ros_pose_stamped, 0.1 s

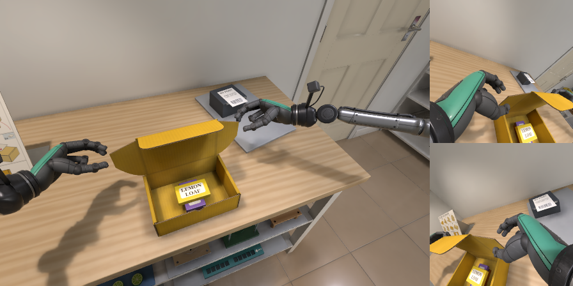R 584 -151 193, 15 91 -38, 99 -16 -1, 34, tips 15 22 124, 24 71 126, 6 71 125, -10 40 66, -22 39 60. L 641 232 196, -13 -92 -37, -99 14 0, 33, tips 15 -23 124, 23 -71 125, 6 -71 125, -10 -40 66, -21 -39 59. Base. Camera 208 187 614, 58 -38 -72, -51 -86 3
right_pose: {position: {x: 0.5838, y: -0.1505, z: 0.1927}, orientation: {x: -0.634, y: -0.535, z: -0.424, w: 0.364}}
right_gripper: {position: 0.0338}
right_thumb: {thumb_x: 0.0150, thumb_y: 0.0223, thumb_z: 0.1243}
right_index: {index_x: 0.0236, index_y: 0.0709, index_z: 0.1257}
right_middle: {middle_x: 0.0063, middle_y: 0.0714, middle_z: 0.1249}
right_ring: {ring_x: -0.0099, ring_y: 0.0403, ring_z: 0.0664}
right_little: {little_x: -0.0217, little_y: 0.0394, little_z: 0.0598}
left_pose: {position: {x: 0.6413, y: 0.2321, z: 0.1957}, orientation: {x: 0.545, y: -0.624, z: 0.366, w: 0.423}}
left_gripper: {position: 0.0331}
left_thumb: {thumb_x: 0.0150, thumb_y: -0.0231, thumb_z: 0.1242}
left_index: {index_x: 0.0234, index_y: -0.0709, index_z: 0.1251}
left_middle: {middle_x: 0.0064, middle_y: -0.0714, middle_z: 0.1253}
left_ring: {ring_x: -0.0095, ring_y: -0.0397, ring_z: 0.0660}
left_little: {little_x: -0.0213, little_y: -0.0389, little_z: 0.0592}
base: {forward: 0.0000, left: 0.0000, turn_left: 0.000}

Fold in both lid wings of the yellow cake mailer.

right_pose: {position: {x: 0.5880, y: -0.1304, z: 0.1833}, orientation: {x: -0.633, y: -0.536, z: -0.425, w: 0.363}}
right_gripper: {position: 0.0339}
right_thumb: {thumb_x: 0.0153, thumb_y: 0.0223, thumb_z: 0.1251}
right_index: {index_x: 0.0236, index_y: 0.0711, index_z: 0.1258}
right_middle: {middle_x: 0.0062, middle_y: 0.0716, middle_z: 0.1257}
right_ring: {ring_x: -0.0108, ring_y: 0.0403, ring_z: 0.0660}
right_little: {little_x: -0.0213, little_y: 0.0396, little_z: 0.0600}
left_pose: {position: {x: 0.6394, y: 0.2095, z: 0.1862}, orientation: {x: 0.546, y: -0.624, z: 0.368, w: 0.422}}
left_gripper: {position: 0.0333}
left_thumb: {thumb_x: 0.0151, thumb_y: -0.0229, thumb_z: 0.1239}
left_index: {index_x: 0.0235, index_y: -0.0715, index_z: 0.1251}
left_middle: {middle_x: 0.0064, middle_y: -0.0719, middle_z: 0.1252}
left_ring: {ring_x: -0.0095, ring_y: -0.0396, ring_z: 0.0660}
left_little: {little_x: -0.0211, little_y: -0.0389, little_z: 0.0591}
